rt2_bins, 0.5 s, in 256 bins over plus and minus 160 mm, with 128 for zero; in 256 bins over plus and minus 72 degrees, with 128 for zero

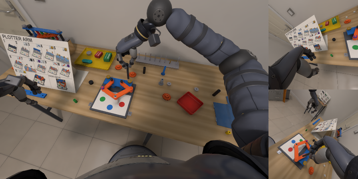R 478 -28 1058, 0 0 -100, 16 99 0, 1, tips 16 37 124, 24 54 125, 7 52 125, -10 42 56, -22 41 51. L 390 350 1019, 0 0 -100, -98 -18 0, 34, tips 15 -22 125, 24 -71 126, 6 -72 126, -10 -41 66, -21 -39 59. Base. Camera 121 -9 1393, 55 -8 -83, -14 -99 0

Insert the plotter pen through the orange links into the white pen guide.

0 112 185 98 128 128 144 255 128 128 128 128 128 128 128 128 128 128 128 128 128 128 128 128 128 128 128 128 128 163 128 128 128 128 128 128 128 128 128 128 128 128 128 128 128 128 128 128
